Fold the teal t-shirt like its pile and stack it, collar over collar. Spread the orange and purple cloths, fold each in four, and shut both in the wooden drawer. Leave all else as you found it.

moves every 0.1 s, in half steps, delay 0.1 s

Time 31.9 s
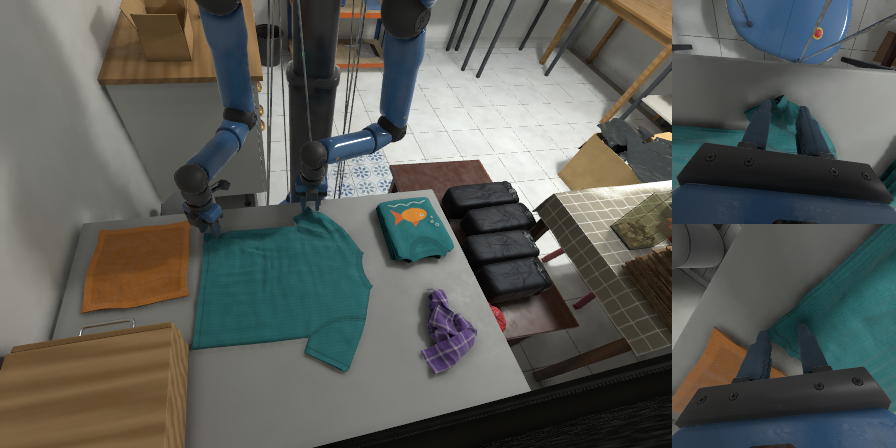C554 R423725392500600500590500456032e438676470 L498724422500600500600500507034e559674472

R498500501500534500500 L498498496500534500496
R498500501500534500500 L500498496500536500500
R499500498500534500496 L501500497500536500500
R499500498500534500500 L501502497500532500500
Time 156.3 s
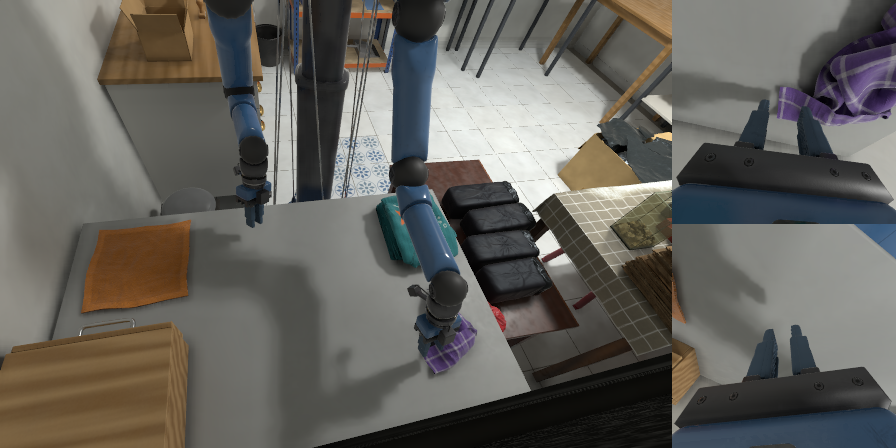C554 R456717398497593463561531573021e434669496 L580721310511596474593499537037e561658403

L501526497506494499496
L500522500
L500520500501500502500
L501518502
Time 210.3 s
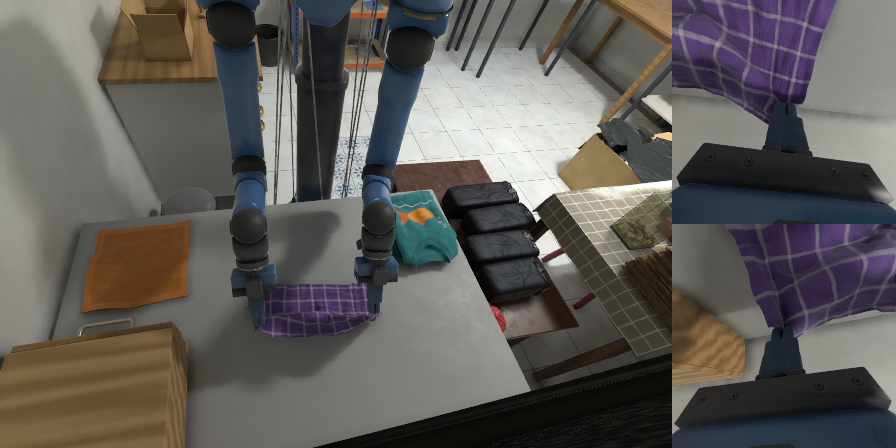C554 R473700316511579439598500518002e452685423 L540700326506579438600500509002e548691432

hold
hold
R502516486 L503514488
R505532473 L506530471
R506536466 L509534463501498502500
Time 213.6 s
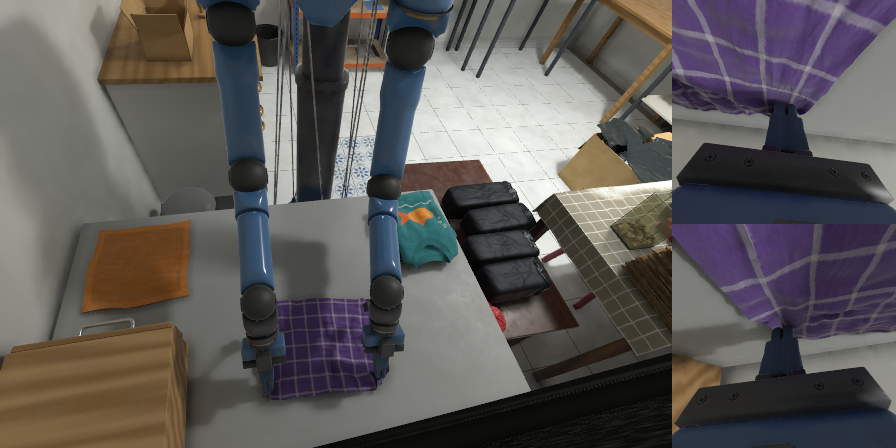C554 R479728287510582443598500518002e458665397 L547728296505582443600500510002e549680409

R498502501
hold
hold
hold
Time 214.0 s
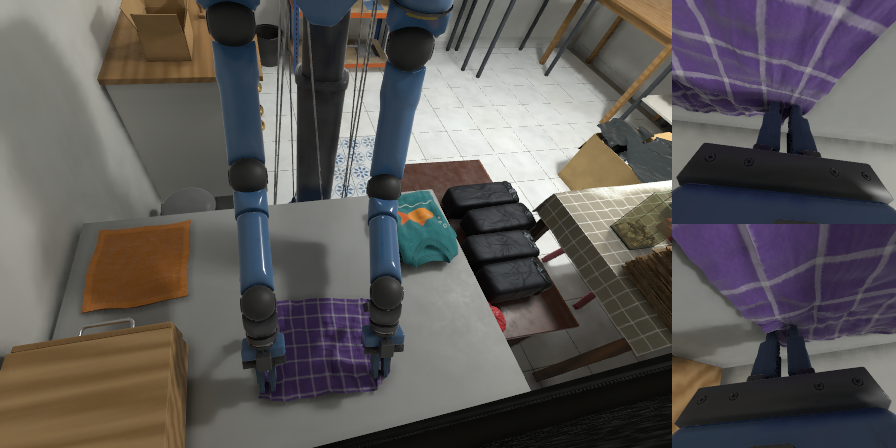C554 R479729287510582443598500518014e458665397 L547729296505582443600500510014e549680409

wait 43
R497500499502500499506 L504500500500500500506
R495500498 L508500498
R492500497500500500512 L510500498500500500512
R492500497 L508498498
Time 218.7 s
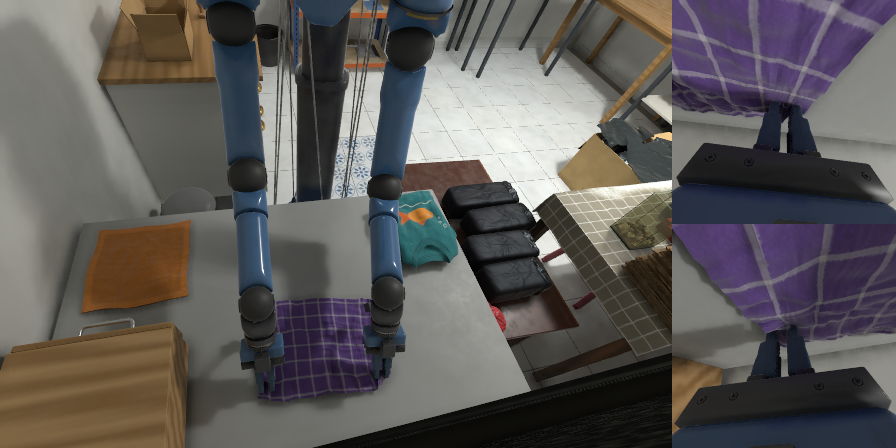C554 R478729286511582444598500518014e457664396 L549729296505582443600500510018e549680409

R492500497500500500514 L507498501500500500507
R494500496 L506500499
R494500496 L506500499
R492500497 L506500499
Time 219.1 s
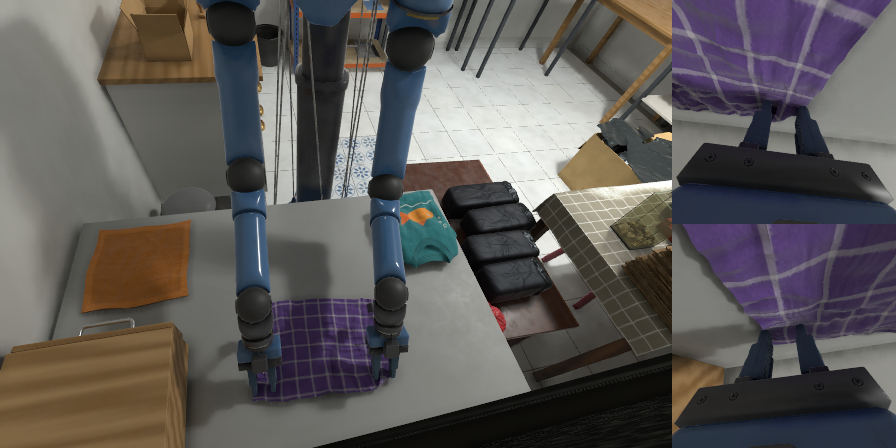C554 R477729286511582444598500518032e457664396 L550729296506582443600500510032e550680409

L506500499
R497500499
hold
hold
hold
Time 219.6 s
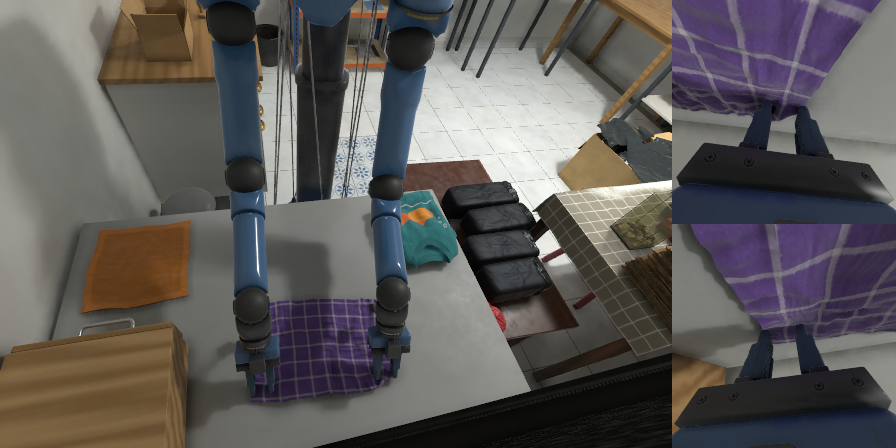C554 R476729285511582444598500518032e456663395 L551729295505582443600500510032e551680409

R500496500 L500496500
R500486500e500486500 L500484500e500488500
R500470500e502470499 L500470500e500470500
R500456500e500460500 L498458501e500460500
R501448502e501462502 L499448503e500460500
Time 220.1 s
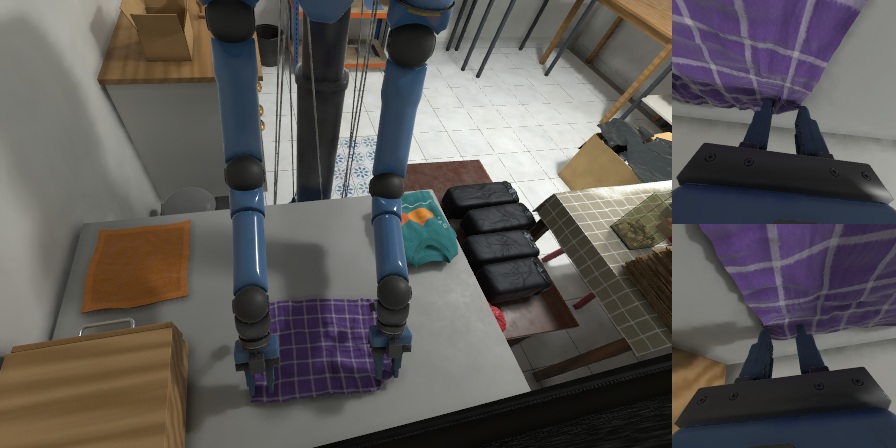C554 R476725285511582444598500518032e456660395 L551725295505582443600500510032e551677409

R501450502e501462502 L501448502e500460500
R501456502e501460502 L500458500e500460500
R500462500e500458500 L500462500e500460500
R500460500e500460500 L500460500e500460500
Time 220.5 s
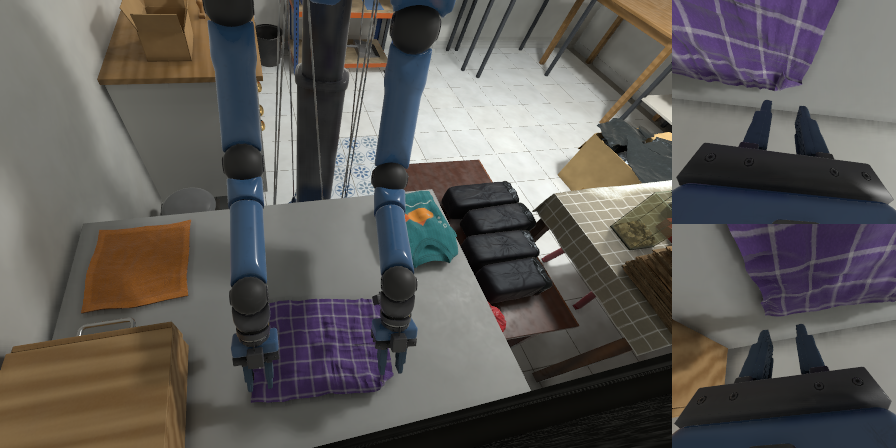C554 R476715285511582444598500518032e456652396 L551715296505582443600500510032e550668409

R500460500e500460500 L500460500e500460500
R498460501e500460500 L500462500e500460500
R498460501e500458500 L501460502e500460500
R500460500e502458499 L501460502e500460500
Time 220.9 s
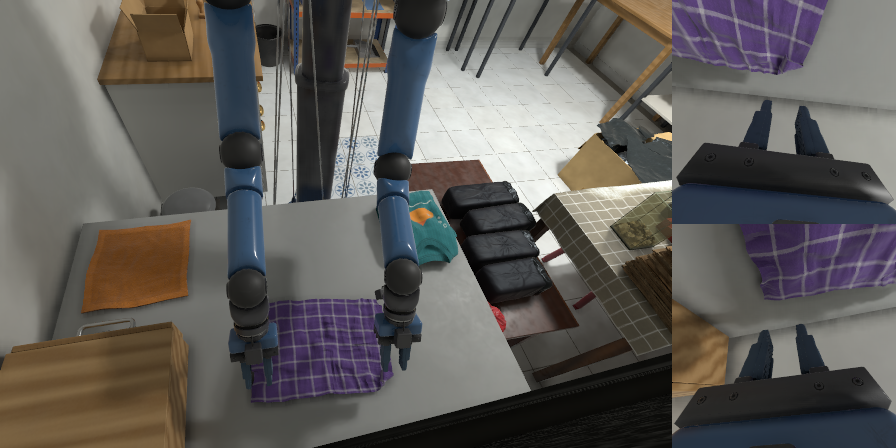C554 R476706285511582444598500518032e456643396 L551706295505582443600500510032e550659409

R500468500e501456497 L500468500e500460500
R500480500e501466497 L500482500e500470500
hold
hold
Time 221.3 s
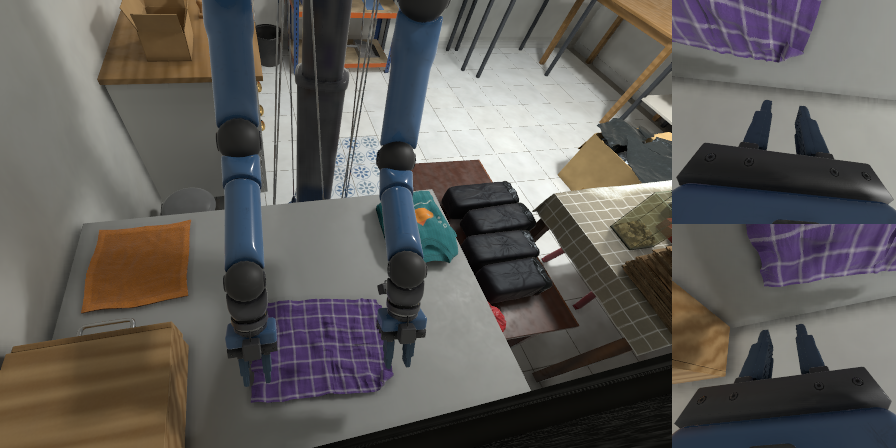C554 R476699285511582444598500518032e456634395 L551699295505582443600500510032e551651409

hold
hold
hold
R500504518503486505500 L497504517505514496500
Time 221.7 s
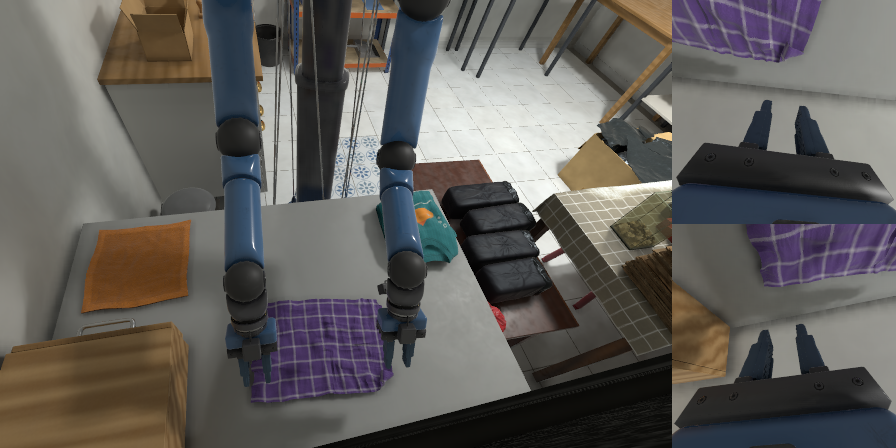C554 R476699285511582444598500518032e456634395 L551699295506582443600500510032e551651409

R496510533506472513500 L496510530508528489500
R494512538507468514500 L497512537510532489500
R494512538506468513500 L495512537510532489497
R494514538506468513500 L495512536510534489497
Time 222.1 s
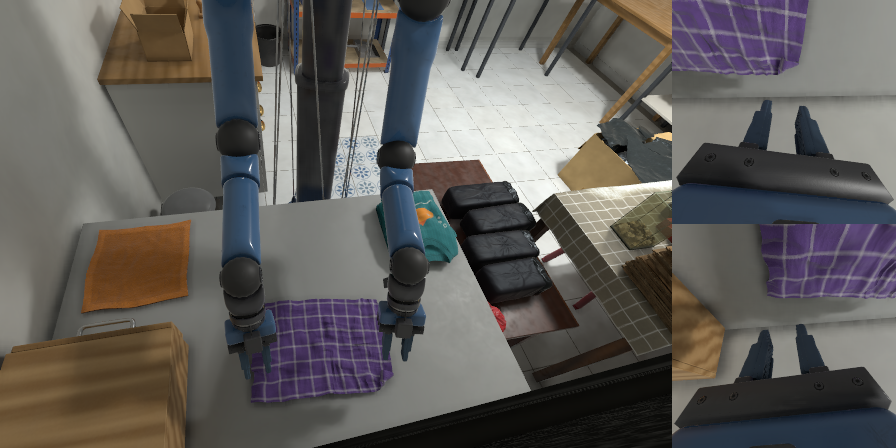C554 R475701291513585448594506534032e455638399 L551701301501585447600494493032e551653412

R495512536506468513497 L496512535510534489500
R495512536506468513500 L496512535510532489500
R494514538507470514500 L497514537510532489500
R494514538507470514500 L497514537510532489500
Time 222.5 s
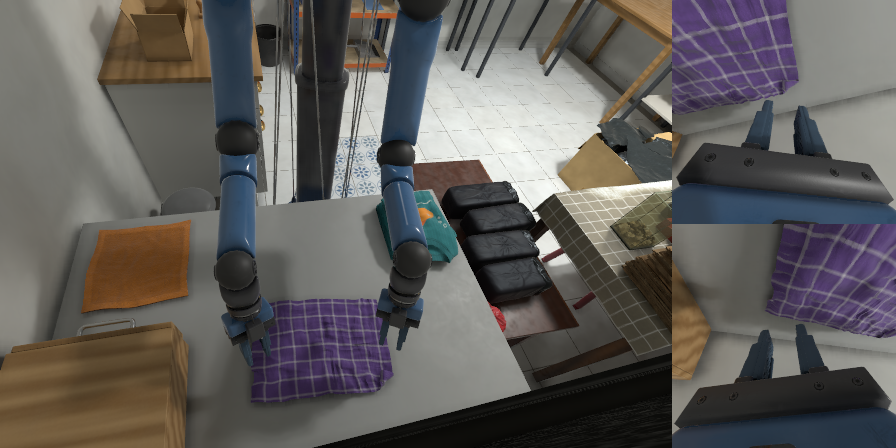C554 R474704299517588456582513556029e453642403 L550704309496589454594487467029e552655416

R495512537508468512500 L496512535510532489500
R495512536508468512500 L495514536510532489500
R495512536506468513500 L496512535510532489500
R494514538506468513500 L496512535510532489500
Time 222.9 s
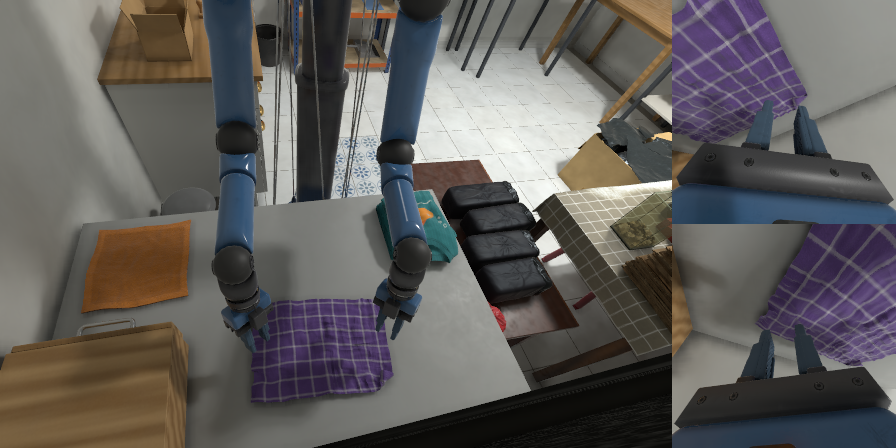C554 R472707307517592465564517575029e452645407 L549707317494592462581483444029e552656419

R494512538507470514500 L496512535510532489500
R494512538507470514500 L495514537510534489500
R495514537506468513500 L495514537508534489497
R495514537508468512500 L496512535508532489500
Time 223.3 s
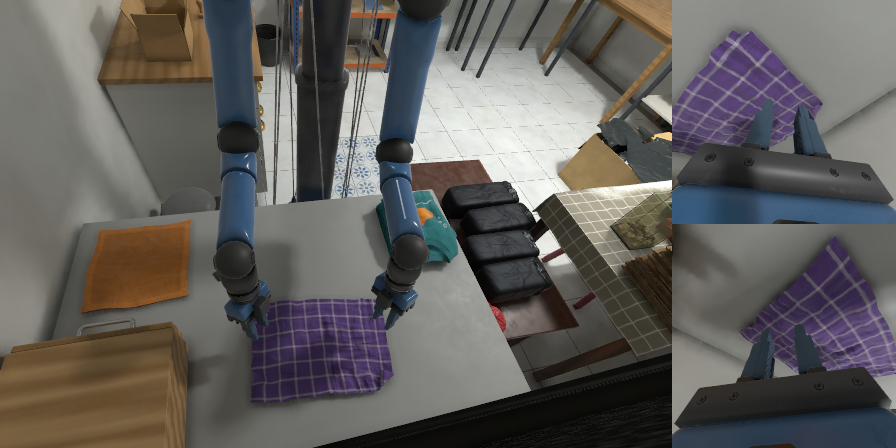C554 R471710316515595473542518589029e452648410 L548710324493595471563481424029e552657421

R495512536509468514497 L496512535510532489500
R493512536507468514500 L495512536511532486500
R493512536506470513500 L496512535509532487500
R494514538506470513500 L496512535510532489500
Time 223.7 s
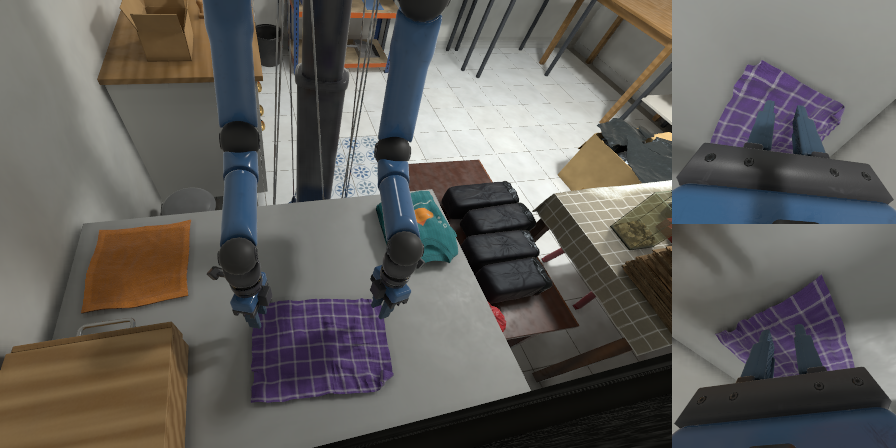C554 R470713324511598481517517597029e452650413 L547713332496598479540483410026e551658424

R495514537506468513500 L497514537510532489500
R495512537506468513500 L496514535510532489500
R495512536506472513500 L496512533508530489500
R497506521503482507500 L499506521506518493500
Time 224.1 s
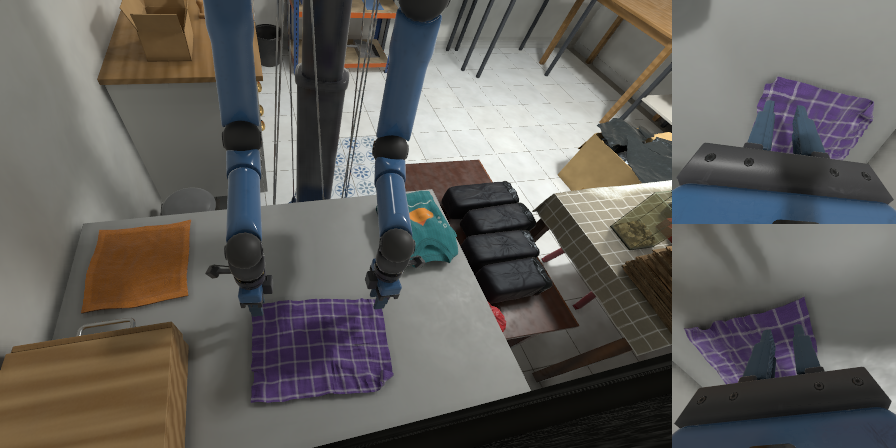C554 R468716332505599488492513599026e452653418 L546716340500599487515487402026e550660427

L499502507
hold
hold
hold
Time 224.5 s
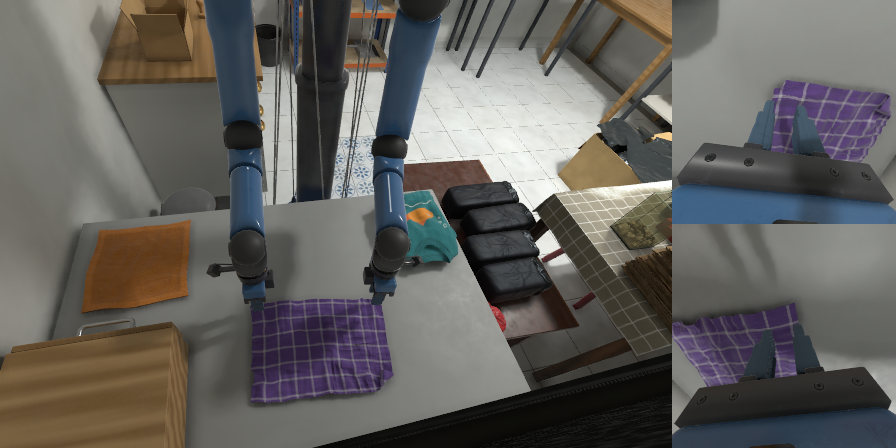C554 R468717335502599489483511598026e452653419 L546717343502599490506490401026e550660428

hold
R497516499504498503500 L501516502503502501500
R494534501508496503500 L502534499505502502500
R494538501507496501500 L504538498508502503500
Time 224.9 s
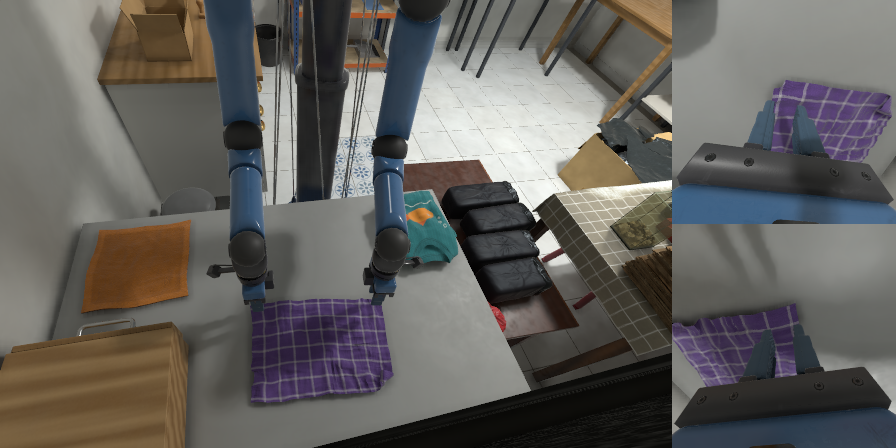C554 R468719335502600491483510598026e452653418 L546719343502600490506490401026e550660428

R495534498507496501500 L503534496507502501500
R496528500508496503500 L502528499507500501500
R497522499505496502500 L501522502507500501500
R499518503 L500516500
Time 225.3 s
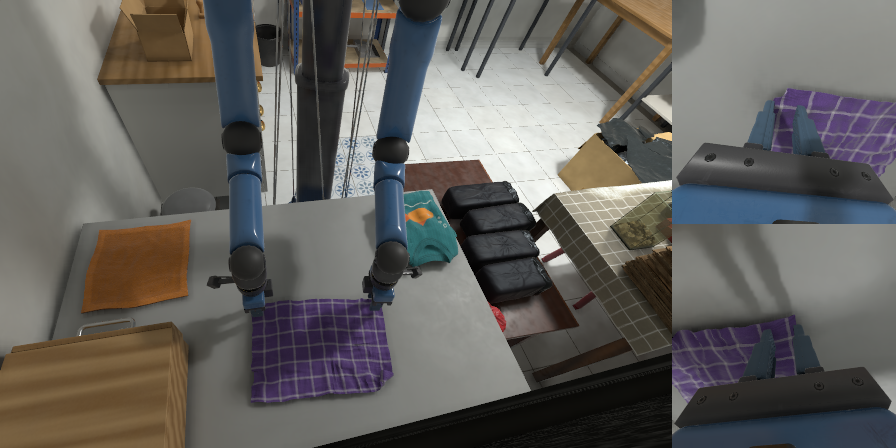C554 R466726334500600497480503598026e453650413 L546727342501600496505496400026e550658424

R500514500 L500516500
R500512500 L500514500
R500510500500500500500 L500508500
L500504500
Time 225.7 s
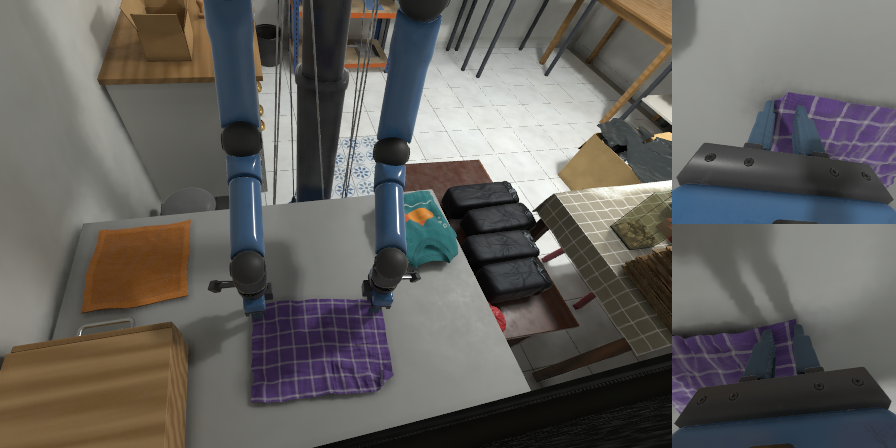C554 R466730334500600498479502598026e453648411 L546730342500600498505498400026e550657422

R500500500500500500497
hold
hold
R500500500500500500509
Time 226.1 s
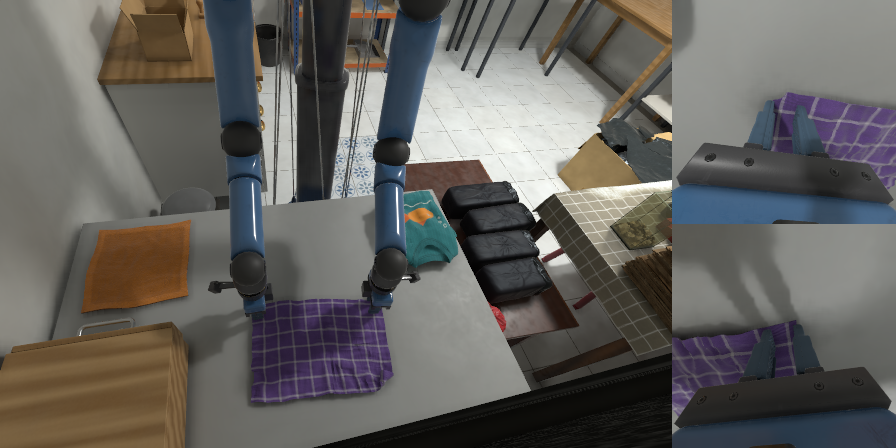C554 R466731334500600498479502598026e453648411 L546731342500600498505498400026e550657422

hold
hold
R500500500500500500497 L501500502500500500495
hold
L500500500
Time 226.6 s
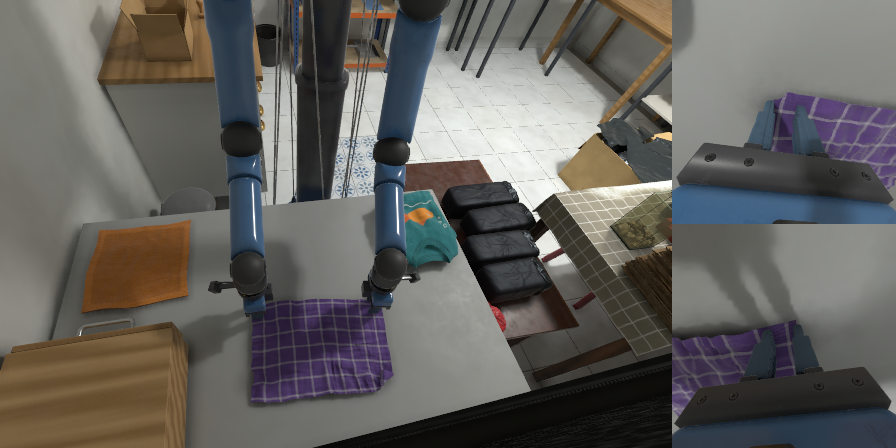C554 R466731334500600498479502598025e453648411 L546731342500600498505498400026e550658422

hold
hold
hold
R500500500500500500497 L500500500500500500496
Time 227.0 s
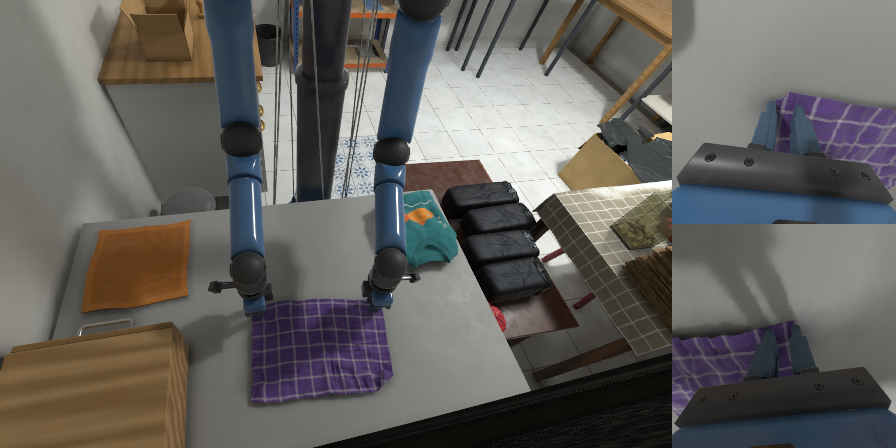C554 R466731334500600498479502598020e453648411 L546731342500600498505498400021e550657422

R501500497 L499500498
R501500497500500500497 L500500496500500500497
R501502497 L500500496
R500500496500500500496 L500500496500500500495
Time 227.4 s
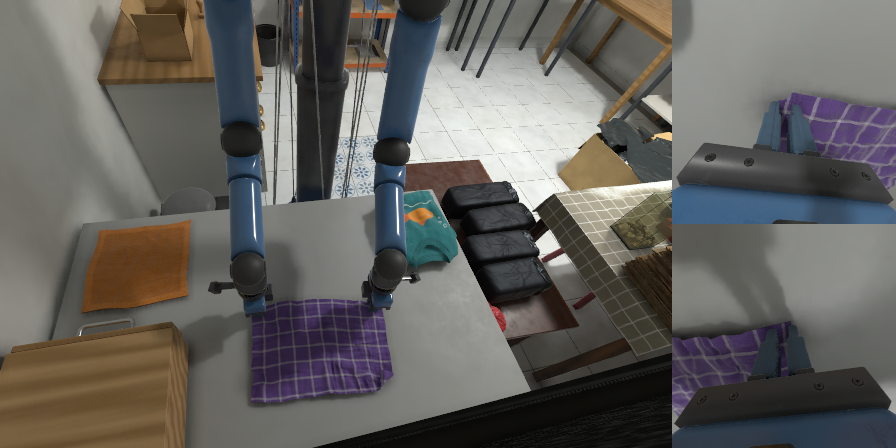C554 R466731334500600498479502598014e453648410 L546731342500600498505498400014e550657421

R500500496 L500500496
R501502493500500500497 L501500493500500500497
R503500492 L500500491
R502500495500500500497 L500500491500500500497
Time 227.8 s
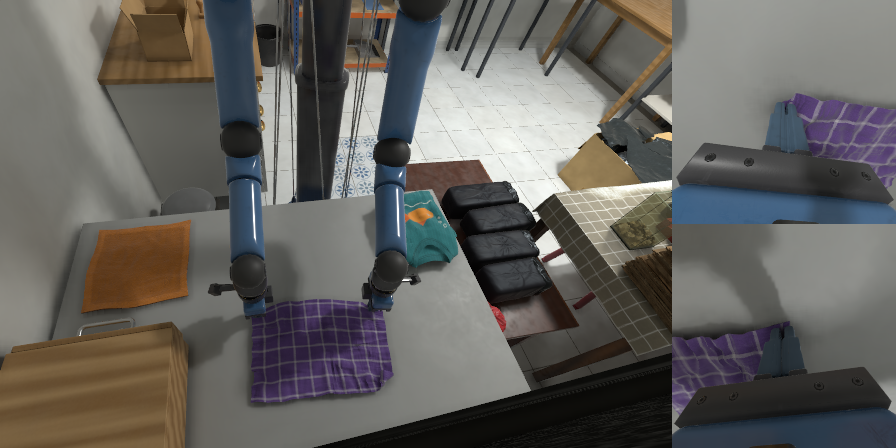C554 R467731333500600498479502598005e454646409 L546731340500600498505498400002e550657420

hold
R500496500 L500496500
R499490503 L498488505
R498488505 L499486507
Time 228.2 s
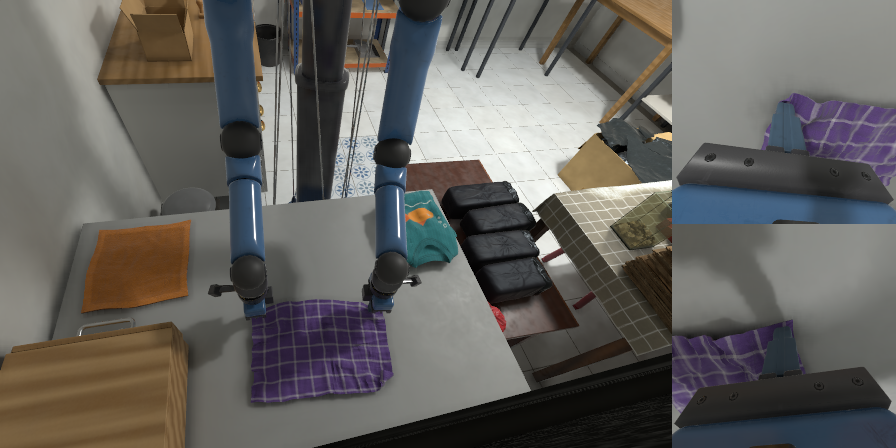C554 R467730332500600498479502598000e454646408 L546730340500600498505498400000e550656419

R499492503 L500492504
hold
hold
hold
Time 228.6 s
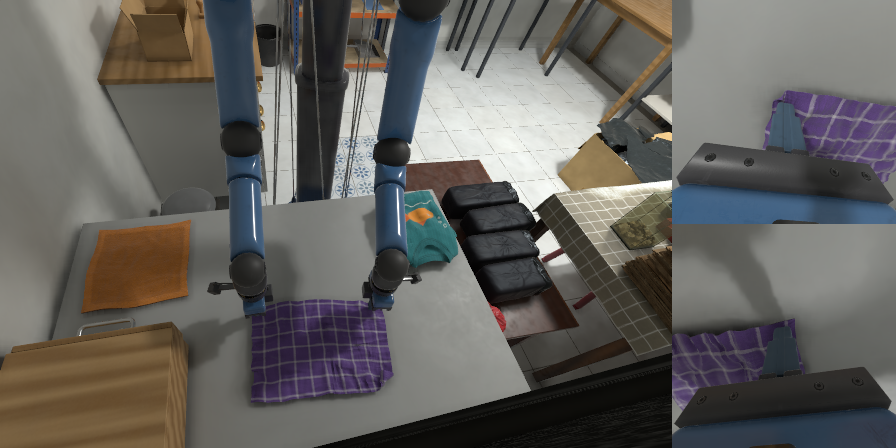C554 R467729333500600498479502598000e454647409 L546729340500600498505498400000e550657420

R501498497500500500510 L499500498500500500510
R500498496500500500520 L501498497501500502520
R500498496503500501500 L501498497
R500500496503500501530 L501500497502500499530
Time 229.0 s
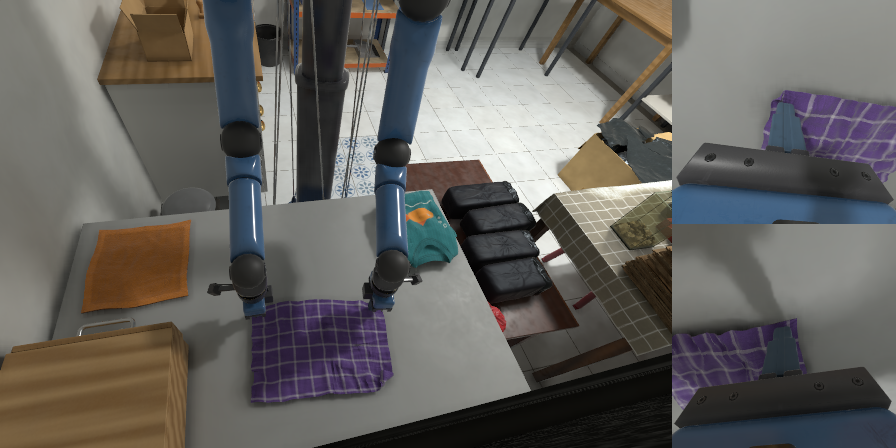C554 R467729332500600499479501598005e454646409 L546729340500600499505499400000e550657420

R502498495
R501500497 L499500498503500501500
R499502498 L500502500
R500506500 L500504500
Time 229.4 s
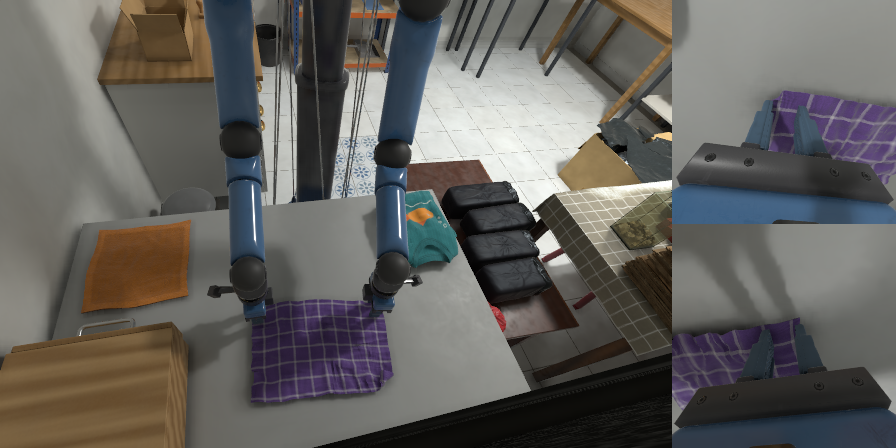C554 R467729331500600500479500598030e454645406 L546729339500600500505500400030e550656418

R500510500 L500510500
R500512500 L500514500
R500508500
hold
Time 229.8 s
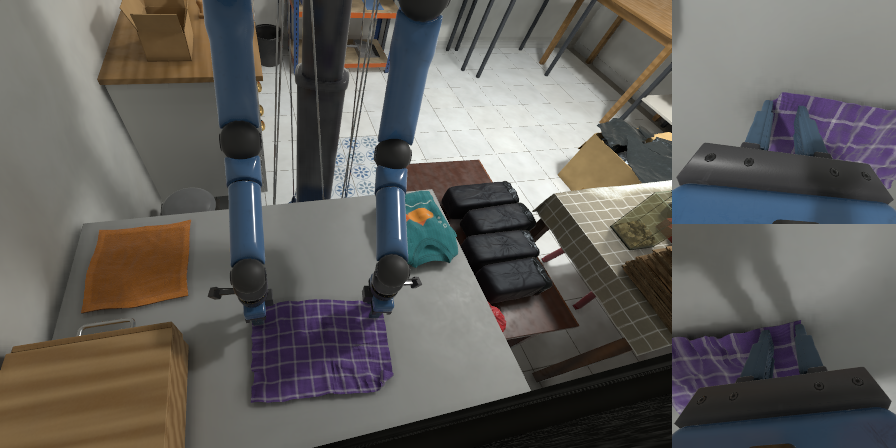C554 R467731331500600499479500598030e454643405 L546731339500600500505500400030e550655417

hold
R499504503502500499497 L500504500500500500497
hold
hold
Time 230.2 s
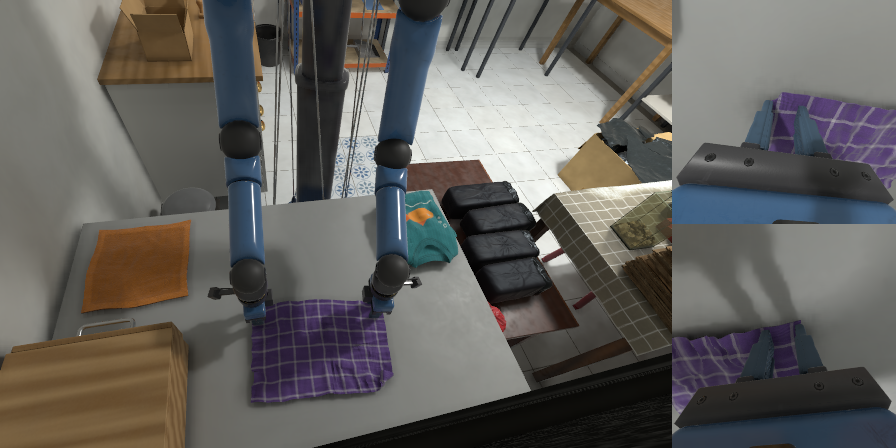C554 R467731331500600500479500598030e454643405 L546731339500600500505500400030e550655417

hold
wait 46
R500504500501500502497 L500504500500500500497
hold
R502504499500500500496 L499504498500502500494
